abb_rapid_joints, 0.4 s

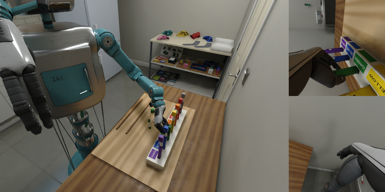R joints 105 12 -53 67 54 -107 42, 565 -100 554, 0 0 -100, 100 0 0, 96, tips 15 -12 123, 21 106 124, 4 106 125. L joints 2 35 -3 102 48 -40 -73, 508 344 110, 66 31 -69, -46 88 -5, 7, tips 16 -30 124, 16 -60 126, 7 -44 63. Torso joints 443. Base. Camera 840 -67 732, -64 47 -61, 58 82 3
T_ROB_R: MoveAbsJ [105.5,11.6,-52.9,66.6,54.4,-106.7,41.8], vmax, fine, tool0;
T_ROB_R: g_MoveTo 96.0;
T_ROB_R: Set_thumb [15.0,-12.0,123.1];
T_ROB_R: Set_index [21.2,105.6,124.3];
T_ROB_R: Set_middle [4.0,106.3,125.3];
T_ROB_L: MoveAbsJ [2.2,35.4,-3.4,102.5,48.3,-40.5,-72.7], vmax, fine, tool0;
T_ROB_L: g_MoveTo 7.3;
T_ROB_L: Set_thumb [16.2,-30.2,124.0];
T_ROB_L: Set_index [16.4,-60.5,125.6];
T_ROB_L: Set_middle [6.9,-44.5,62.8];
Set_torso [442.8];
Set_base [0.0,0.0,0.0];

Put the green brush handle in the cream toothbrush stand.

T_ROB_L: MoveAbsJ [2.0,35.1,-4.0,101.2,48.6,-39.1,-73.8], vmax, fine, tool0;
T_ROB_L: g_MoveTo 0.0;
T_ROB_L: Set_thumb [18.3,-47.2,119.0];
T_ROB_L: Set_index [18.7,-43.3,119.5];
T_ROB_L: Set_middle [6.9,-44.5,62.7];
Set_base [0.1,0.1,0.0];
